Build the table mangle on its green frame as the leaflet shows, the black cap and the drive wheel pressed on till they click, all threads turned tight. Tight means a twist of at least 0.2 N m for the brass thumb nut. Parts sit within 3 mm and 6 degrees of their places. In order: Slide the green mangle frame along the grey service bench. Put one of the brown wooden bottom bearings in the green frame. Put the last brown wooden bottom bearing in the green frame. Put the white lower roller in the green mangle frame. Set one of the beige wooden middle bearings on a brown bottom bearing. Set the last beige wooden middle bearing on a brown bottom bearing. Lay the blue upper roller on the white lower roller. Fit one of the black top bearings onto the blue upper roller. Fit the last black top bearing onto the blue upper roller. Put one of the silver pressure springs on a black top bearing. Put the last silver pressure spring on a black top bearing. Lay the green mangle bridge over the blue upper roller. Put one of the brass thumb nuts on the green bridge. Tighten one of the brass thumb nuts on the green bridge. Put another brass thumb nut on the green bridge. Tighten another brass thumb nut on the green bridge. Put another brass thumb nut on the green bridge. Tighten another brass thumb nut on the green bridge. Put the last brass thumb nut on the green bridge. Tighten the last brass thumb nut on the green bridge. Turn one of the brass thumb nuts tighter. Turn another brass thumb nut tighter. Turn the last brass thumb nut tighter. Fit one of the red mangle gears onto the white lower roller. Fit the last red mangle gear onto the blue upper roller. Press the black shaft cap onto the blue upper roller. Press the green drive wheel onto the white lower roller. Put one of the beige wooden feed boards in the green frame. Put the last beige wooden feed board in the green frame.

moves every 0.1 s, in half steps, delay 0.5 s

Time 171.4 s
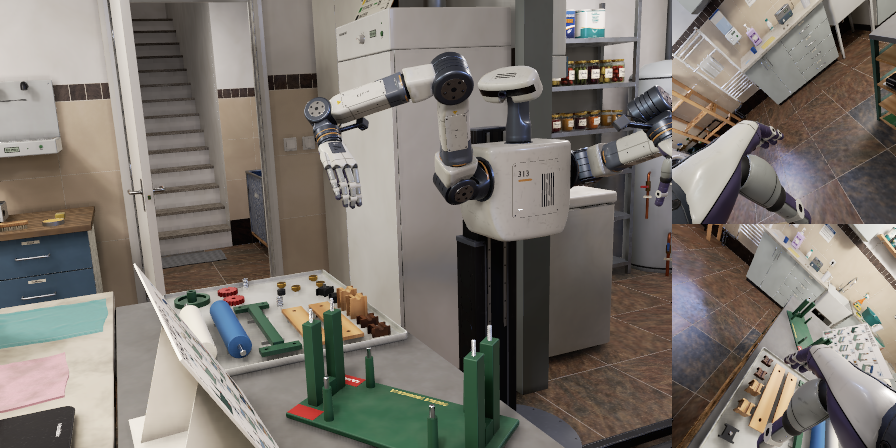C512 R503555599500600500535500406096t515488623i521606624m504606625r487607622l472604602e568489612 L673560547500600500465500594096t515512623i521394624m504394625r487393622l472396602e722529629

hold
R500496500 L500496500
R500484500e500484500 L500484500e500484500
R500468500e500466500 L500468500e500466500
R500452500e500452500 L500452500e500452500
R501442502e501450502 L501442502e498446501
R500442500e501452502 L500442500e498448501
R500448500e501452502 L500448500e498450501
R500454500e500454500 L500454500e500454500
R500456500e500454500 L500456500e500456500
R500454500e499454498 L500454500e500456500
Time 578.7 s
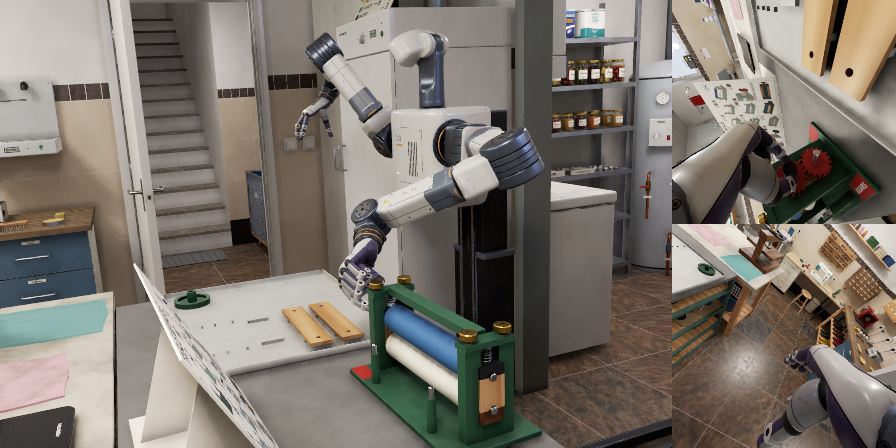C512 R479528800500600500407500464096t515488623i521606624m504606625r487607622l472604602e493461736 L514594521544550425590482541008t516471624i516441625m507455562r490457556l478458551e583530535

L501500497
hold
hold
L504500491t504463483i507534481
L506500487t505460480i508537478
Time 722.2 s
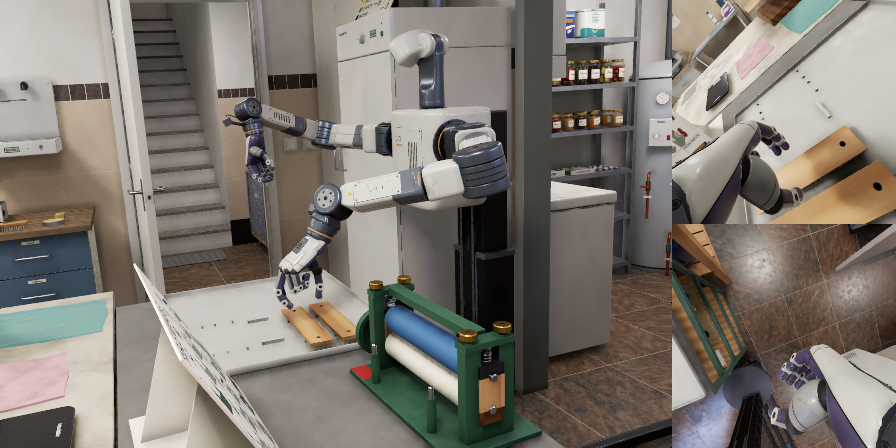C512 R441552733560564452451577541037t514521624i521573625m504573625r487573622l473575609e489528792 L476603563511599504593488534054t515488624i524418625m506419625r490460566l478461560e568535536

L499554498e492516502
L499548498e492514502
L500542500
L500536500
L500526500
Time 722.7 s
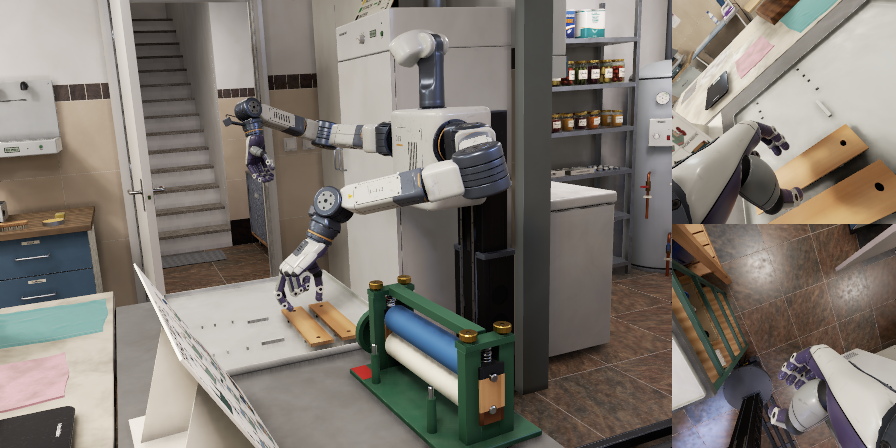C512 R441552733560564452451577541037t514521624i521573625m504573625r487573622l473575609e489528792 L476605562511599504593488535054t515488624i524418625m506418625r490460566l478461560e568535536

L500512500
hold
hold
hold
Lt500494500i500505500m500505500
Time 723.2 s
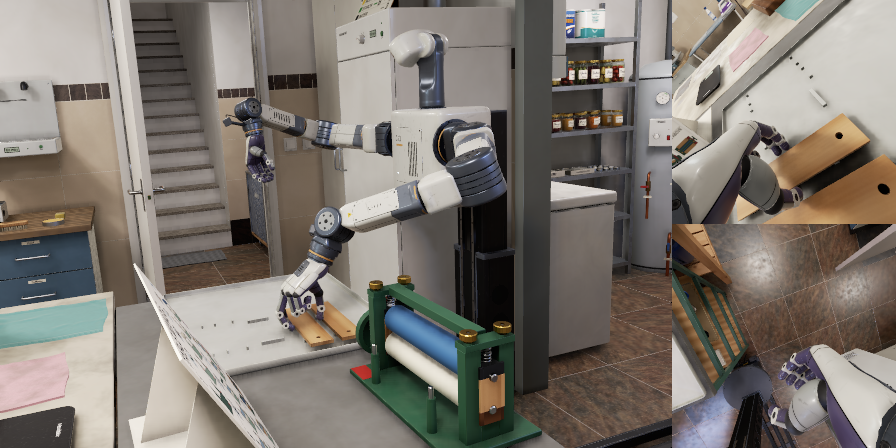C512 R441552733560564452451577541037t514521624i521573625m504573625r487573622l473575609e489528792 L476616562511599504593488535054t515488624i524418625m506418625r490460566l478461560e566538537

hold
Li500505500
Lt499500500i500501500m499500500
Lt500494500i500503500m500502500r500500499l501500499
Lt500488498i500505499m500505499r500500497l501500497
Lt501484498i499507499m500507499
Lt501486498r500500497l501500497
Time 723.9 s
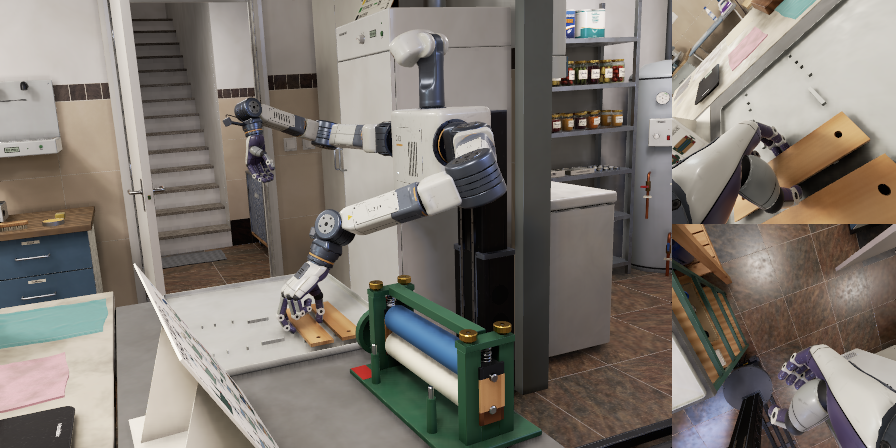C512 R441552733560564452451577541037t514521624i521573625m504573625r487573622l473575609e489528792 L476617562511599504593488535048t515485624i524421625m506421625r490460566l478461560e566539537

Lt501485498i499508499m500508498r500500497l501500497
Lr500500497
Lr500500497l500500498
Lr500500497l500500498
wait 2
L499460491r499499498l500499499
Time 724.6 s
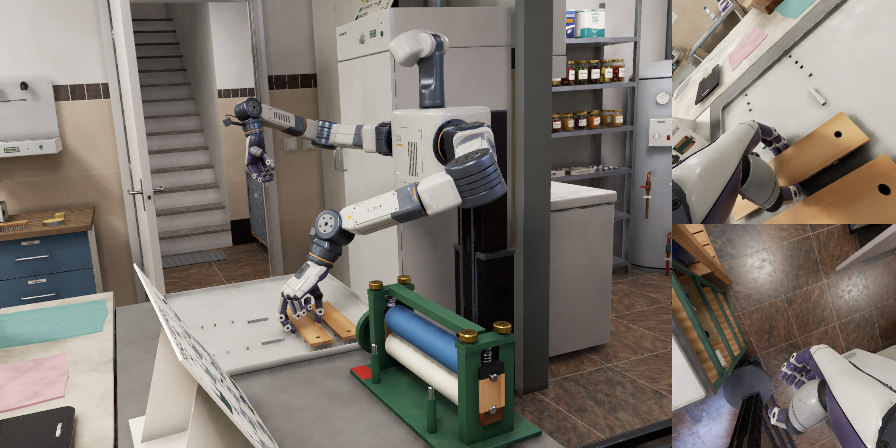C512 R441552733560564452451577541037t514521624i521573625m504573625r487573622l473575609e489528792 L476617562511599504593488535046t515483624i523422625m506422625r490460562l479461556e566539537

L501424474502498499500
L505410428502498496500
L511428383503498494500r500499499l500499499
L517440349502498492500
L522448342504498491500e532478495
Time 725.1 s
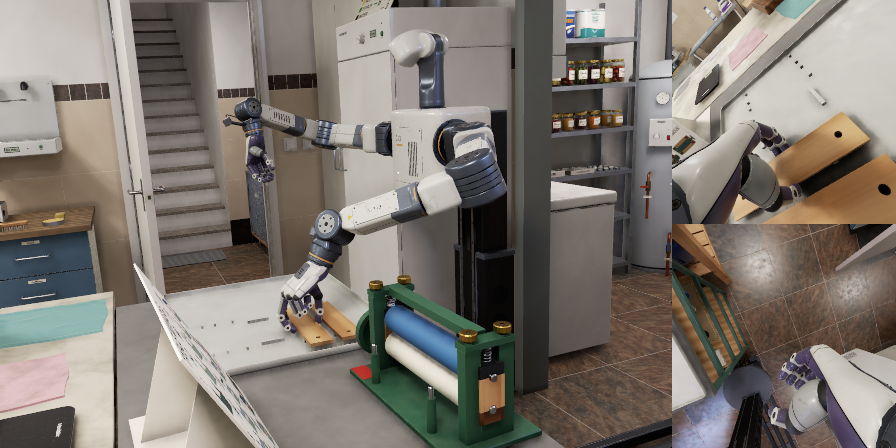C512 R441552733560564452451577541037t514521624i521573625m504573625r487573622l473575609e489528792 L476617562511599504593488535046t515483625i523422625m507422625r491460559l479461553e566539537

L529452342504498491500r500498499l500499499e521480497
L538454345504498491500e511484498
L548458346503498489500
L558462349503498489500
L572470352503498489500
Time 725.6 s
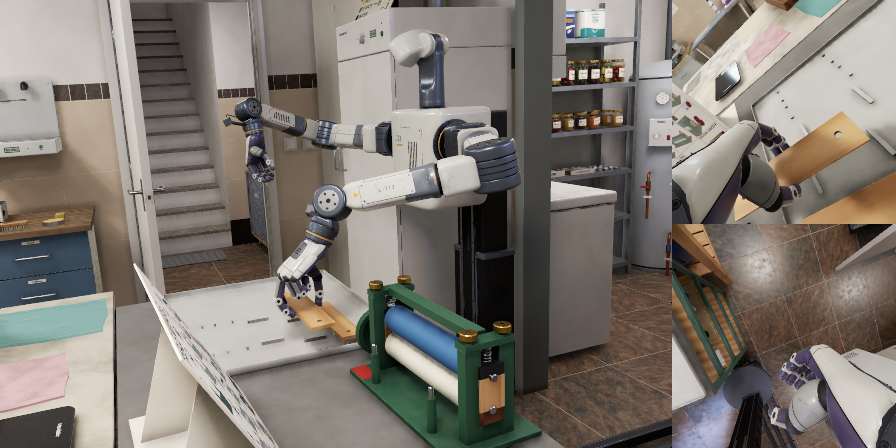C512 R441552733560564452451577541037t514521624i521573625m504573625r487573622l473575609e489528792 L478599539515599506592483536046t515483625i523423625m507422625r490459557l478459551e573533535

L582476358505496488500
L597484368504496486500
L607492381504498486500
L605508403503498489500e482500501
L595524425502498492500
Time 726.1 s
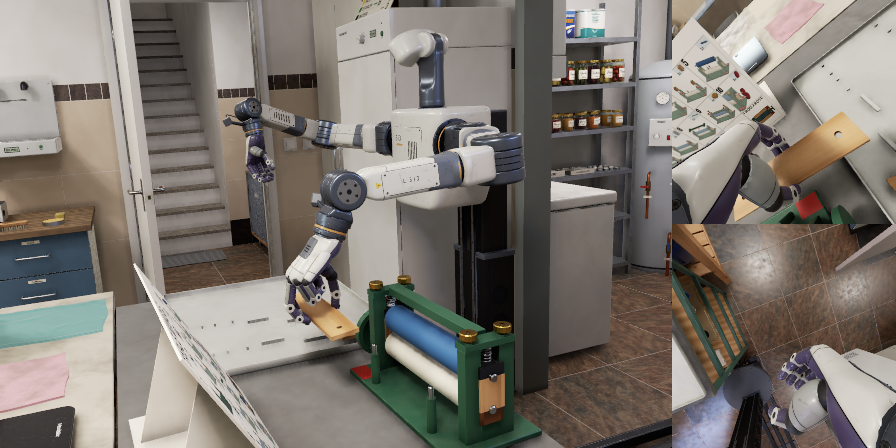C512 R441552733560564452451577541037t514521624i521573625m504573625r487573622l473575609e489528792 L489589503524597510589474537046t515483625i523423625m507422625r490457556l478458551e576530535

L566542458500498493500
L535552485500500496500
L512540500
hold
hold
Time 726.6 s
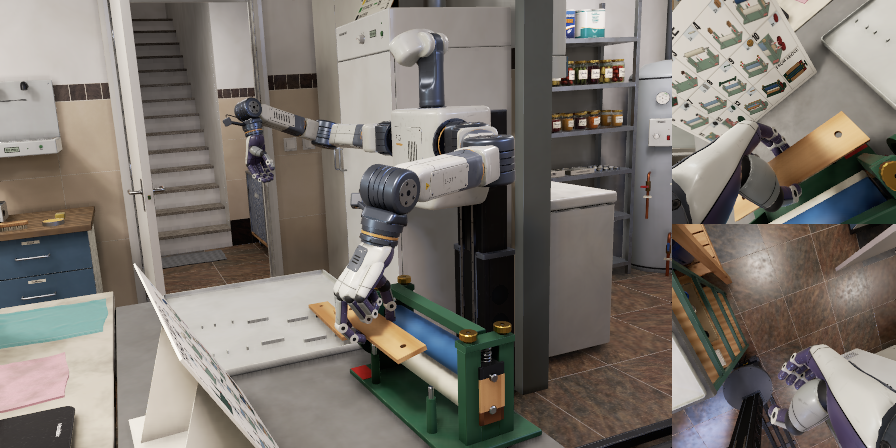C512 R441552733560564452451577541037t514521624i521573625m504573625r487573622l473575609e489527792 L512587474532594515586465538046t515483625i523423625m507422625r490457556l478458551e572530536

hold
hold
hold
L498500497502500499500
L495498496504500495500
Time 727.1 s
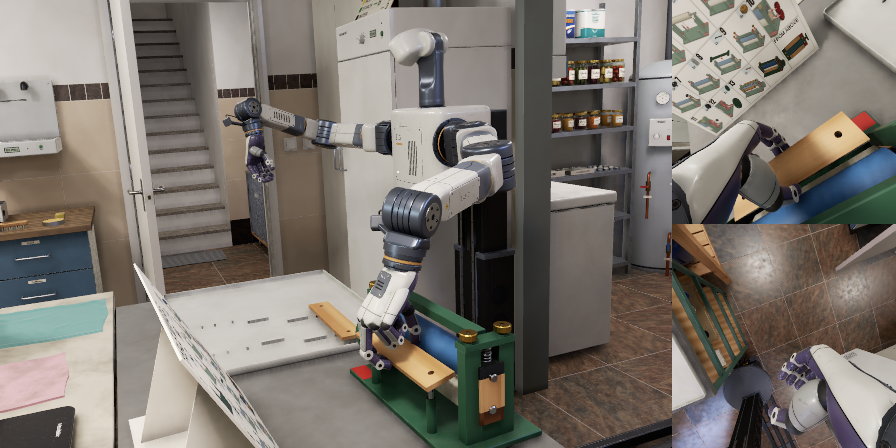C512 R441552733560564452451577541037t514521624i521573625m504573625r487573622l473575609e490527792 L519596471534593515585463538046t515483625i523423625m507422625r490457556l478458551e572533536

L495500499506500494500
L496504500
L500510500
L502512499
L500512500
L500512500
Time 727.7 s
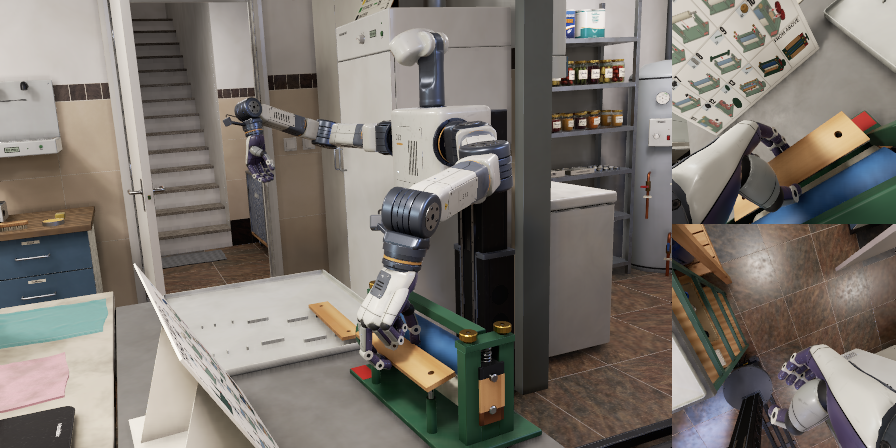C512 R441552733560564452451577541037t514521624i521573625m504573625r487573622l473575609e489527792 L519595470535592516584461537046t515483625i523423625m507422625r490457556l478458551e569534536

L500514500
L500514500
L500512500
L500512500
L500512500
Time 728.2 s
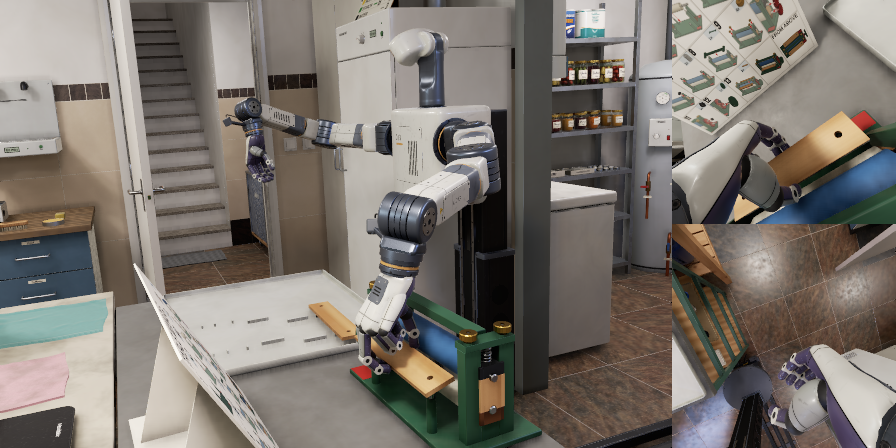C512 R441552733560564452450577541037t514521624i521573625m504573625r487573622l473575609e489527792 L519597471537591518584459537046t515483625i523423625m507422625r490457556l478458551e564535537

hold
hold
Lt502485497
L496502498t501493499i500503500m500503500
L495502499t500501500i500499500m500499500
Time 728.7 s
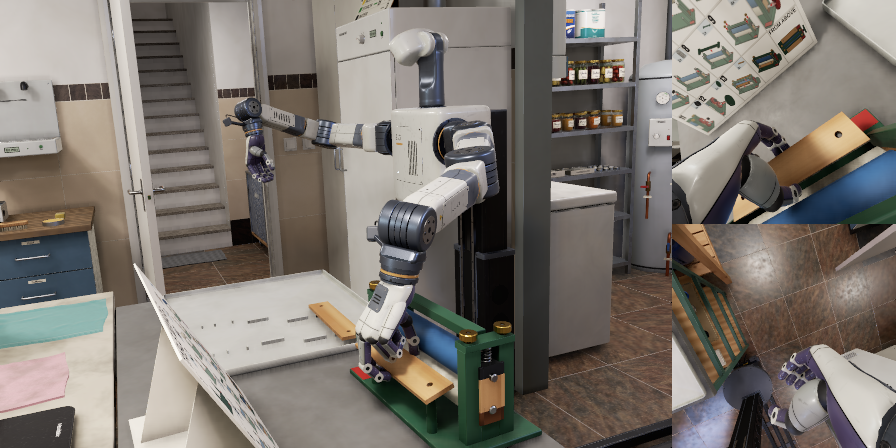C512 R441552733560564452451577541037t514521624i521573625m504573625r487573622l473575609e489527792 L519600471537591518584459537046t515483625i523423625m507422625r490457556l478458551e564536537

L495502499t500502500i500497500m500497500
L495496499t500503500i500495500m500495500
L494464497m500497500
L492428498i500498500
L492410509501500502500m500499500r500500503l500501503
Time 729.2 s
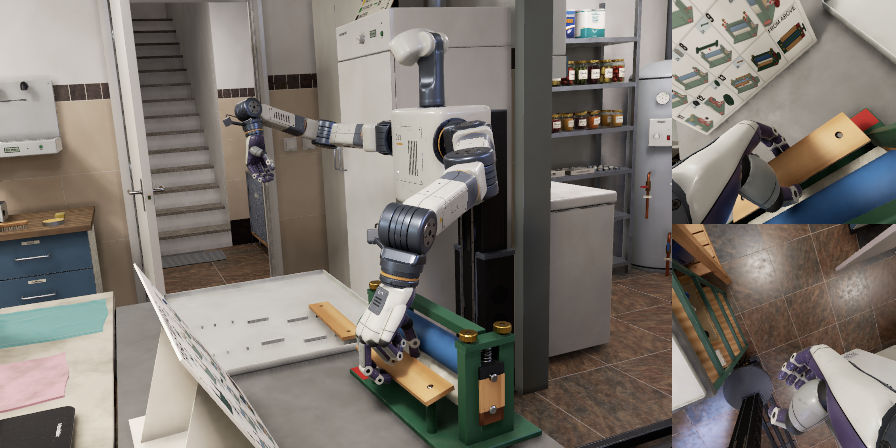C512 R441552733560564452450577541037t514521624i521573625m504573625r487573622l473575609e489527792 L519601470537591518584459537046t516484624i524423625m507423625r490457556l478458551e563537537

L492414526499500503500r500501504
L492424542499500505500r500502507l501502506
L488434560496502509500t499500500l500501504
L483440579495502512500r500500503l500500503e602476497
L479444595495502515500r500500502l500500502e597482500
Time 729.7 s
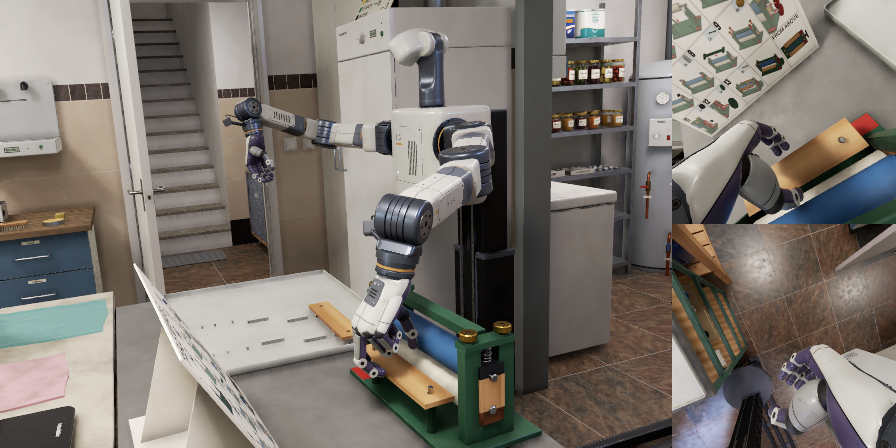C512 R441552733560564452451577541037t514521624i521573625m504573625r487573622l473575609e490527792 L517595470537591518584459537054t516488625i524419625m507419625r490457556l478458551e561534538

L476446606495502515500r500500502
L473452610493502516500
L471460611494502517500r500500502l501500501
L471470614494502517500r500501501
L473480617494502517500
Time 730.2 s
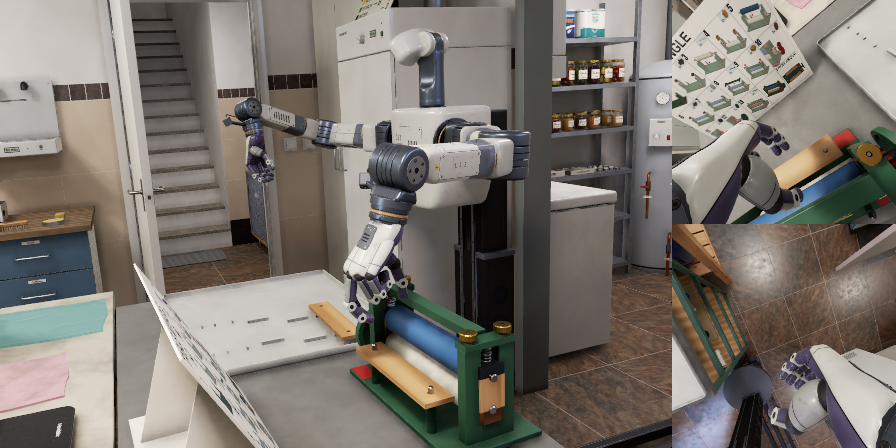C512 R441552733560564452451577541037t514521624i521573625m504573625r487573622l473575609e490527792 L515579479533593515586464537055t515489625i524419625m507418625r490459563l478460557e581527535

L472490620494502517500l500501501
L472500620494502517500
L471510618494502517500
L470522616494502517500
L472532613496502516500
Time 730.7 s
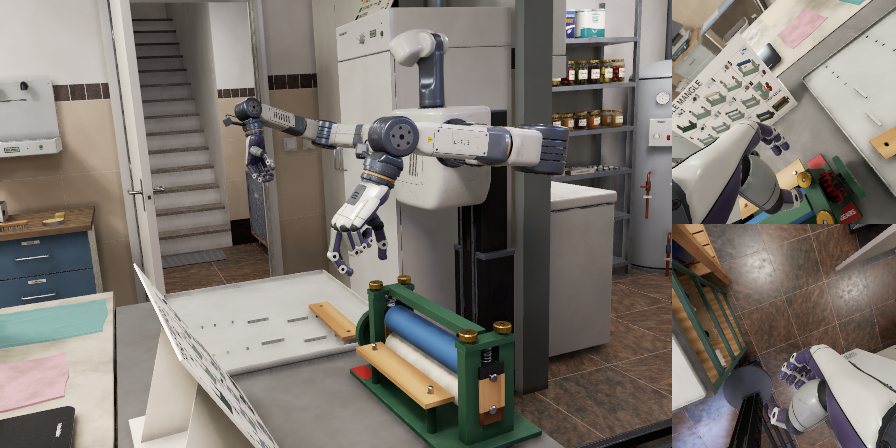C512 R441552733560564452451577541037t514521624i521573625m504573625r487573622l473575609e489528792 L508567506519598508590479538055t515489625i524419625m507418625r490459566l479460559e598527536

L474542612496504516500
L475548609496504516500
Re502500499 L475556604494502517500e468502493
L474564600495502515500e455504489
L477574592495502515500e446510490
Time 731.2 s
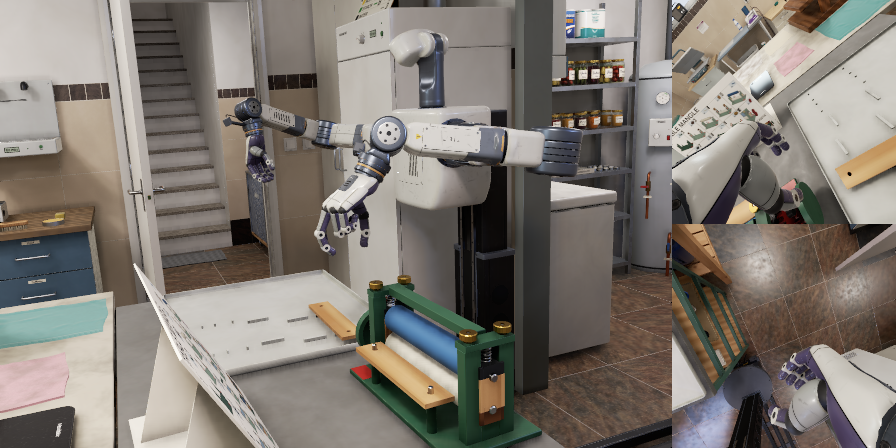C512 R441552733560564452451577541037t514521624i521573625m504573625r487573622l473575609e489528792 L500567534505600502593495537055t515489625i524419625m507418625r490460566l479461560e603528537

L485590562e452518493
Re500496500 L493602532499500505500e463522496
L498596508
L501578502
L502546499
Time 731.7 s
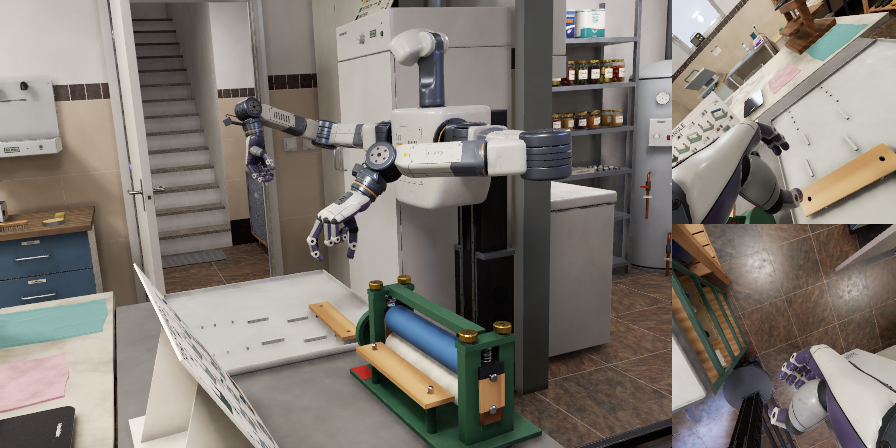C512 R441552733560564452450577541037t514521624i521573625m504573625r487573622l473575609e489528792 L494579560491600497593509535055t515489625i524419625m507418625r490460566l479461560e598529536

hold
hold
hold
L500500500
L500512500
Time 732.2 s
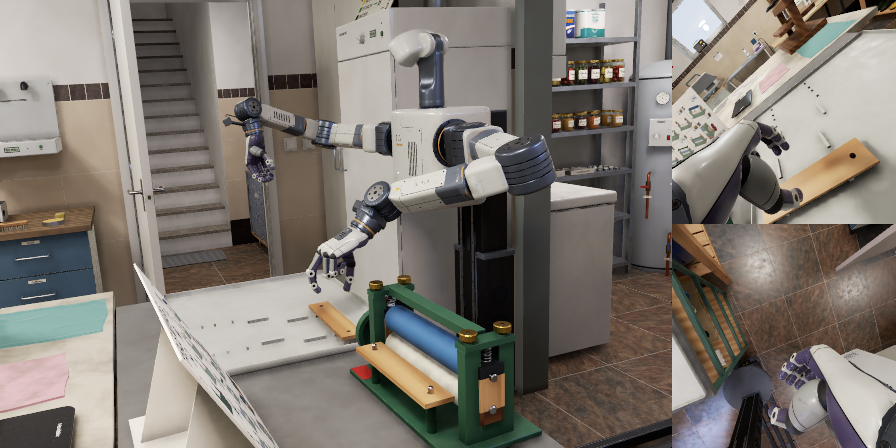C512 R441552733560564452450577541037t514521624i521573625m504573625r487573622l473575609e489527792 L492601568487599495593514534055t515489625i524419625m507418625r490460566l479461560e589534535

L500534500
L502550499
L502552499
L502546499
L501542502
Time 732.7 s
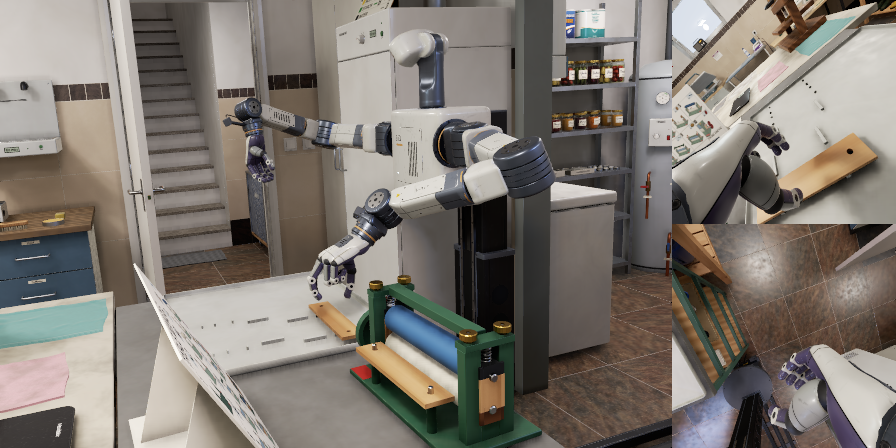C512 R441552733560564452451577541037t514521624i521573625m504573625r487573622l473575609e489527792 L492603568487599495593514534055t515489625i524419625m507418625r490460566l479461560e588535535

L500532500
L500518500
hold
hold
Lt500495500i500505500m500504501
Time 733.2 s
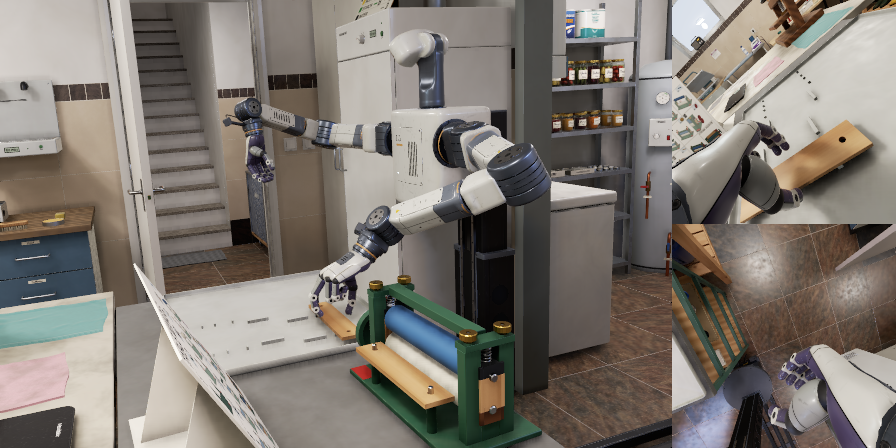C512 R441552733560564452451577541037t514521624i521573625m504573625r487573622l473575609e489527792 L492614568487599495593514534055t515489625i524419625m507418625r490460566l479461560e586538535

hold
Li500505500m500505500
Lt500496500i500505500m500506500
Lt501500500i500499500m500506500
Lt501496500i500501500m500501500
L500502500t501490499i500503500m499503499r500499498l500499498
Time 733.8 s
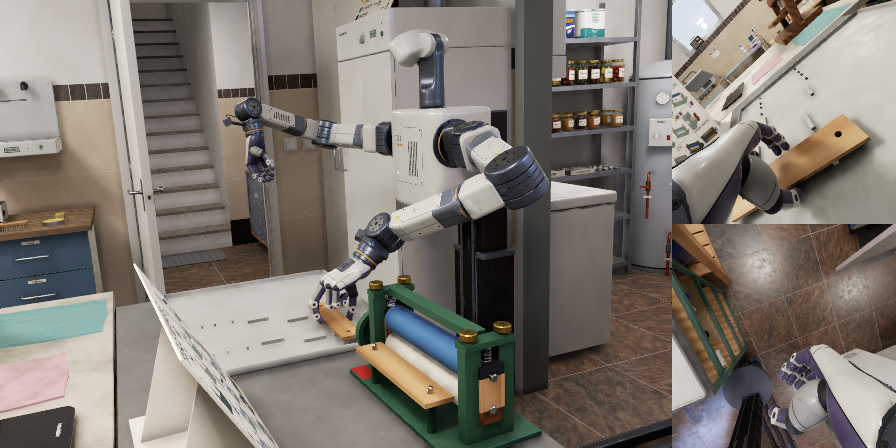C512 R441552733560564452451577541037t514521624i521573625m504573625r487573622l473575609e489527792 L492617568487599495593514534054t515488624i524419625m507419625r490460566l479461560e585539535

Lt501484498i499507499m499505498r500500497l501500497
Lm500506498l501499497
Lt501484498i499509499m500508498r500500497l501499497
Lr500500497
Li500508499r500500497l500500498
Lr500500497l500500498
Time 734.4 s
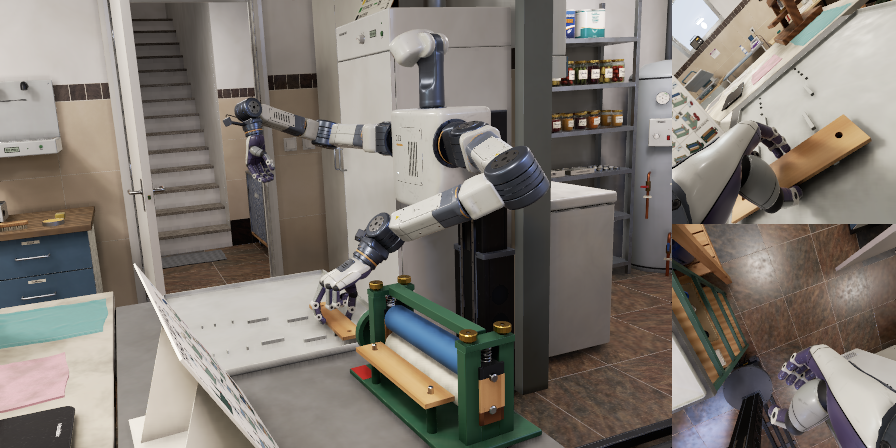C512 R441552733560564452451577541037t514521624i521573625m504573625r487573622l473575609e489527792 L492617568487599495593514534047t515485624i524423626m506423626r490460565l478461559e585539535

hold
Lr500499497l500499498
hold
L502482499
L505448497r499499499l500499498
L523422487498500504500
L553420476497500506500
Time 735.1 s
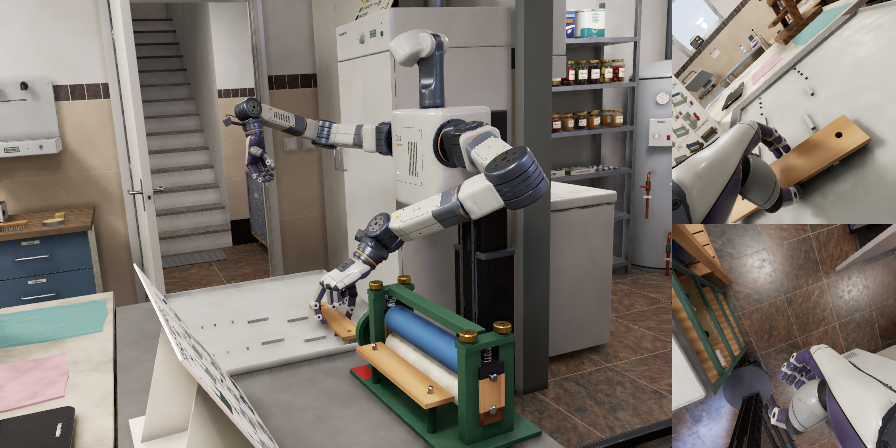C512 R441552733560564452451577541037t514521624i521573625m504573625r487573622l473575609e489527792 L492617568487599495593514535046t515485624i524424626m506424625r491460559l479460554e585540535

L578430462496498509500r500499499
L590440453497498511500
L591446445495498512500
L588452440495498512500e646478566
L585458435495498512500e636478576
L582462425497498511500e619478582
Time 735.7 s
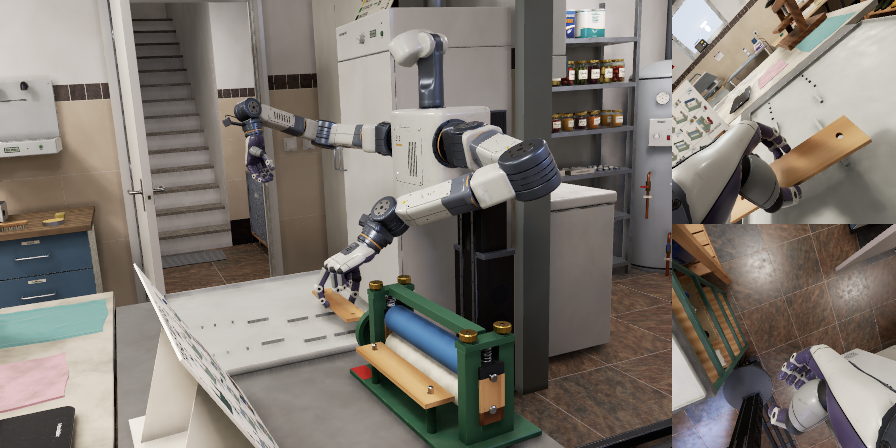C512 R441552733560564452451577541037t514521624i521573625m504573625r487573622l473575609e489527792 L496605566485599494593516534046t515485625i524424626m506424625r490458557l478458551e594535536

L578466418497498511500e595466577
L574474412495498512500e571458568
L569478407495498512500
L564482403495498512500
L558486400494498510500
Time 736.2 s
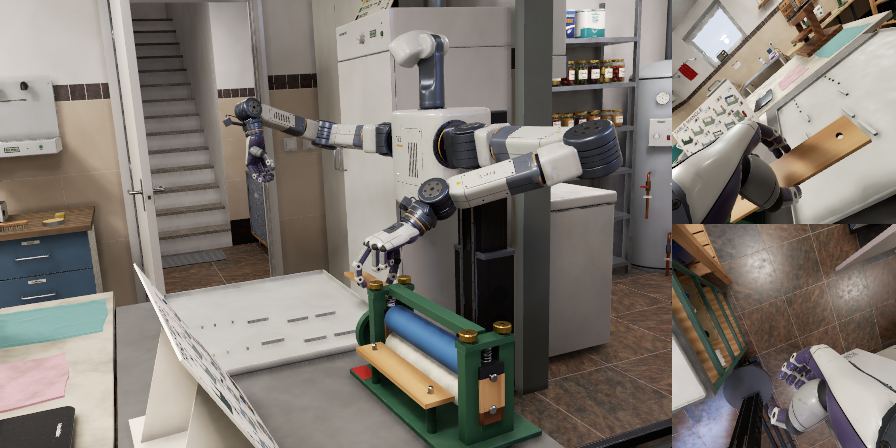C512 R441552733560564452451577541037t514521624i521573625m504573625r487573622l473575609e489528792 L517592553476597490590526535046t515485625i524424626m506424625r490458556l478458551e629529549

L554492397494498510500
L548496394496498509500
L544500392497498511500
L540504389496498509500
L537508389494498510500
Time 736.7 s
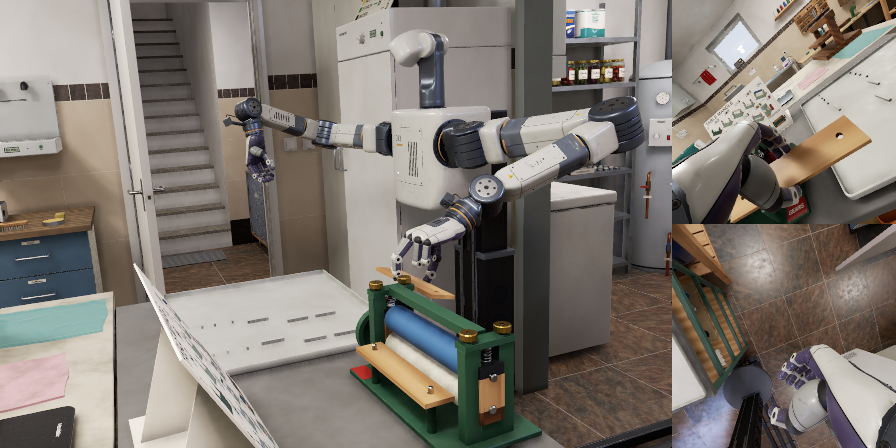C512 R441552733560564452451577541037t514521624i521573625m504573625r487573622l473575609e489528792 L534586531467593487586536536046t515485625i524424626m506424625r490458556l478458551e645518563

L531516393496498509500
L525528398496498509500
L511542420497498506500
L498552453
L492546482
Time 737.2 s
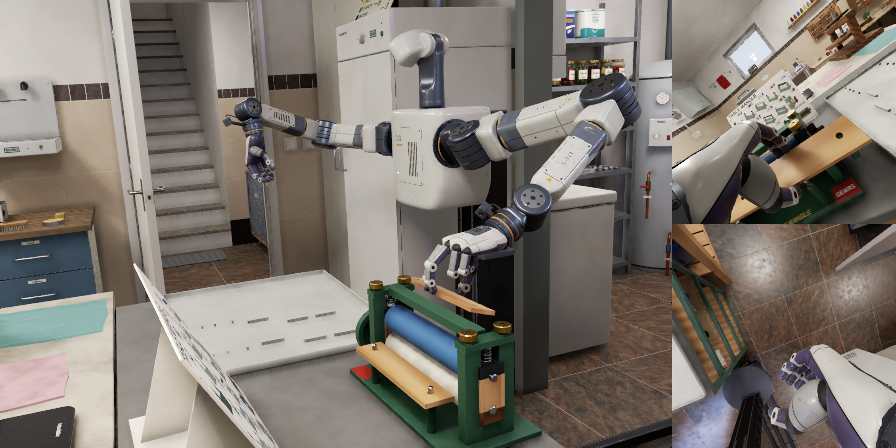C512 R441552733560564452451577541037t514521624i521573625m504573625r487573622l473575609e489527792 L545585506459590483583544535046t515485625i524424626m506424625r490458556l478458551e640507561

L494526497
hold
hold
hold
hold
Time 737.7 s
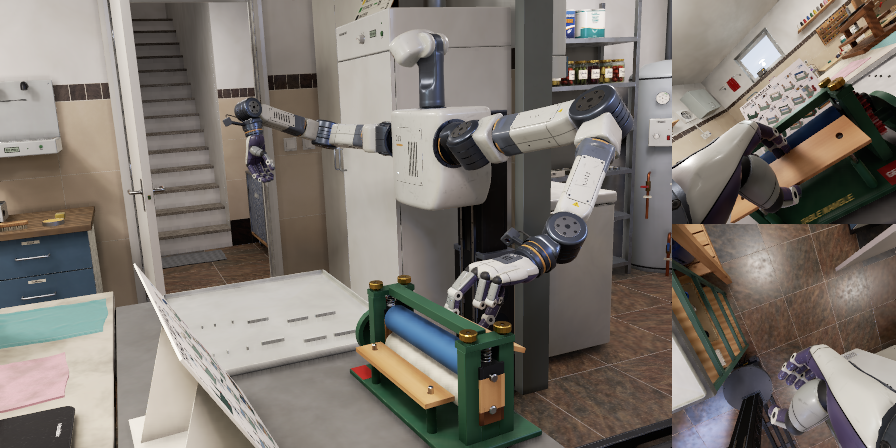C512 R441552733560564452451577541037t514521624i521573625m504573625r487573622l473575609e489527792 L549592484454587481579550535046t515485625i524424626m506424625r490458556l478458551e631515552

hold
L500502500502500499500
L501506502
L501510502
L500512500
L500514500
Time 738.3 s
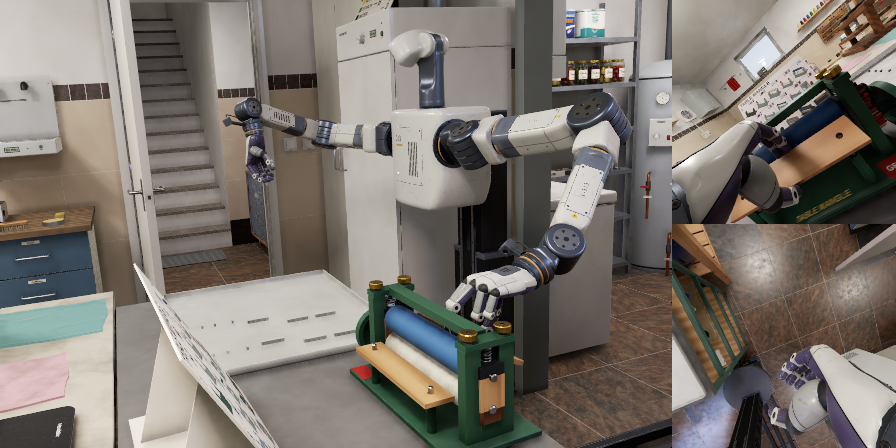C512 R441552733560564452451577541037t514521624i521573625m504573625r487573622l473575609e489527792 L549596484454587480579550535046t515485625i524424626m506424625r490458556l478458551e630517550

L500514500
L500512500
L500512500
L500512500
L500512500
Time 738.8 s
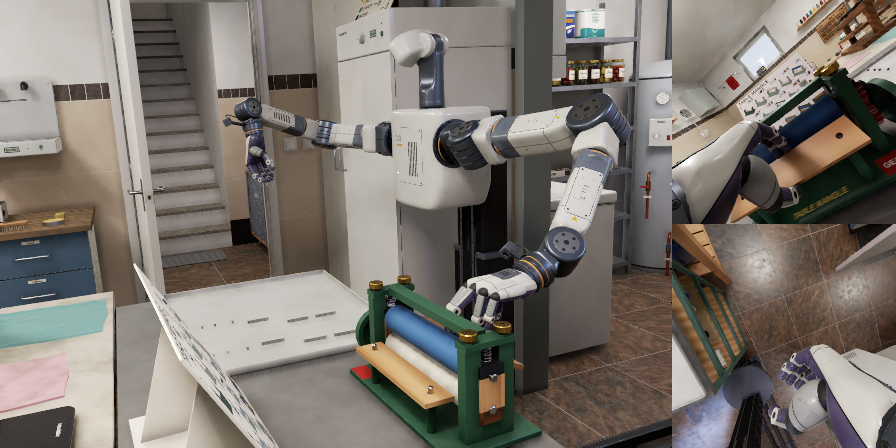C512 R441552733560564452451577541037t514521624i521573625m504573625r487573622l473575609e489527792 L549598484455587481579549535046t515485625i524424626m506424625r490458556l478458551e630518550

L500510500
L500510500502500499500
L499502498500500500500
L500500500502500499500
hold
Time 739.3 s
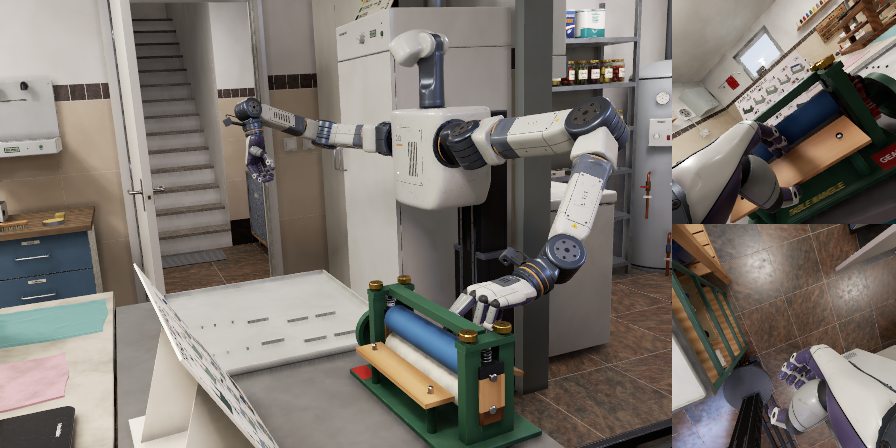C512 R441552733560564452451577541037t514521624i521573625m504573625r487573622l473575609e489527792 L549600484454587481579550535045t515485625i524424626m506424625r490458556l478458551e629519549

L500502500
hold
hold
Lt501485498i499508499r500499500
L503502501t500493499i499504499m500504499
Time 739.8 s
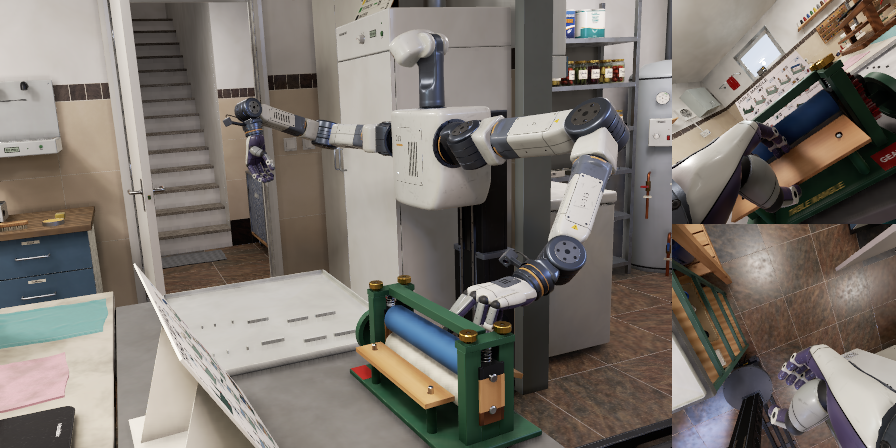C512 R441552733560564452451577541037t514521624i521573625m504573625r487573622l473575609e489528792 L549600484454587481579550536045t515484625i524424626m507424626r490458556l478458551e629520549

L505502501t500501500i500499500m500499500r500501500
L505502501t500503500i500498500m500498500r500501500
L506496503t500505500i500496500m500496500
L516472507t500505500i500497500m500497500
L524442509t500502500i500499500m500499500
L511408503t500508500i500491500m500491500r500500503l500502503
L491390496i500492500r500501504l500501503
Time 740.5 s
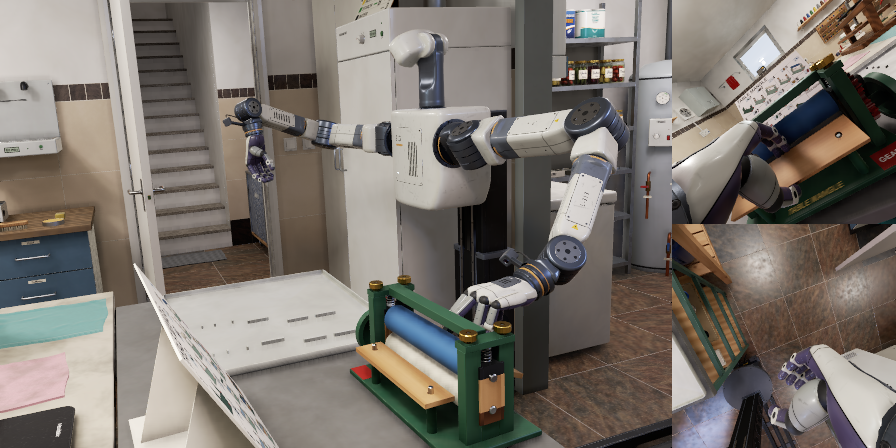C512 R441552733560564452451577541037t514521624i521573625m504573625r487573622l473575609e489527792 L549601484454587481579550536048t515485625i524422626m507422626r490458556l478458551e629519549

L470380487r500501508l501502506
L463384484l500501503
L462398482t501500500
L468412484r500500502l500500502
L474430487r500500502
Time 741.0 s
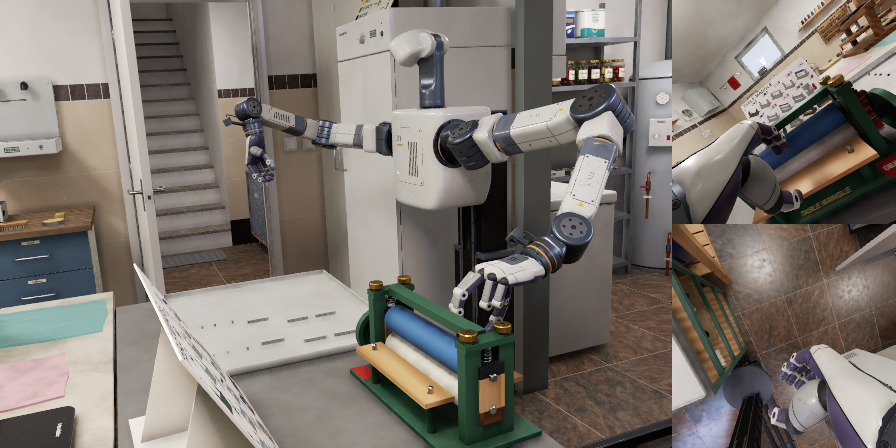C512 R441552733560564452450577541037t514521624i521573625m504573625r487573622l473575609e489528792 L552589485454587481579549536063t514492625i524415626m507415626r490458558l478459552e632513553

L478446490
L487470494m500501500l500500502
L494488497
hold
Ll501500501
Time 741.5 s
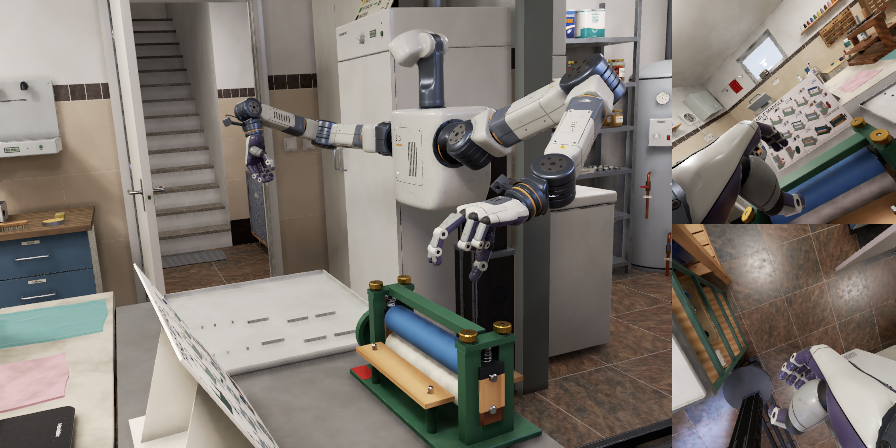C512 R441552733560564452451577541037t514521624i521573625m504573625r487573622l473575609e489527792 L544564482455587481579549536070t515496625i524411626m507410626r490459565l478461557e629498556

hold
hold
hold
hold
hold
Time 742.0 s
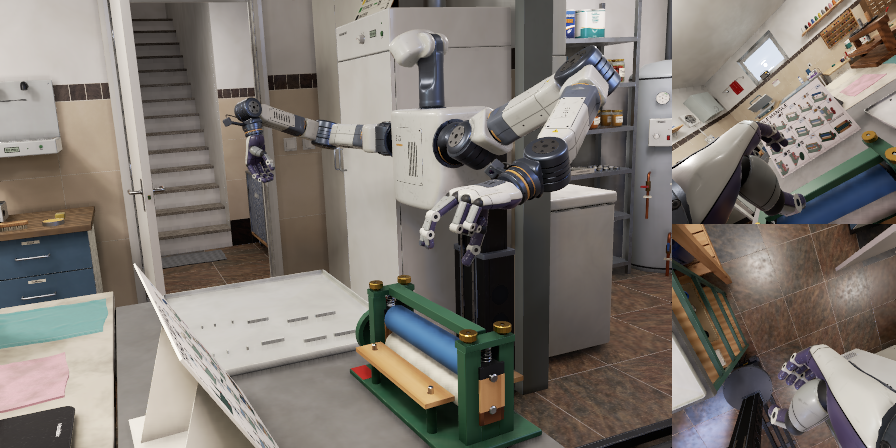C512 R441552733560564452451577541037t514521624i521573625m504573625r487573622l473575609e489527792 L542558481454587481579549536070t515496625i524411626m507411626r490459566l478461559e626494556

hold
hold
hold
hold
hold
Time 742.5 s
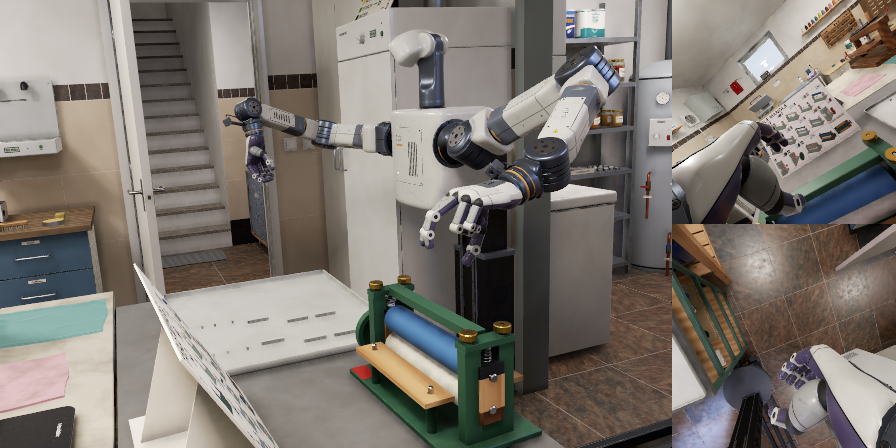C512 R441552733560564452451577541037t514521624i521573625m504573625r487573622l473575609e489527792 L542558481454587481579549536070t515496625i524411626m507411626r490459566l479461560e626494556

done
